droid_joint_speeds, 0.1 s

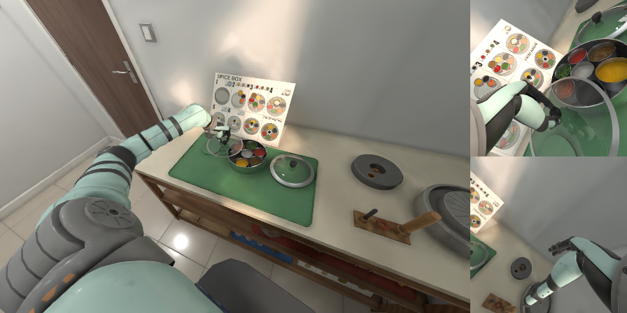R joints 138 59 -90 78 -110 104 -164, 522 -138 537, 0 0 -100, 100 0 0, 81, tips 13 -10 103, 18 89 104, 3 90 105. L joints 32 65 -22 87 91 -67 11, 548 398 86, 0 0 -100, -93 37 0, 7, tips 12 -23 104, 14 -50 106, 6 -37 54. Torso joints 262. Base. Head 32 42. Camera 119 46 569, 56 39 -73, 52 -85 -6

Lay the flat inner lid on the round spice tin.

[0.00, -0.01, 0.00, 0.00, 0.00, 0.00, 0.00, 0.00, 0.000, 0.000, 0.000, 0.000, 0.000, 0.000, 0.000, 0.000, 0.000, 0.31, -0.30, -0.35, 0.36, -0.55, -0.18, 0.86, 1.00, 0.000, 0.000, 0.000, 0.000, 0.000, 0.000, 0.000, 0.000, 0.000, 0.000, 0.000, 0.000, 0.00, 0.00, 0.00]
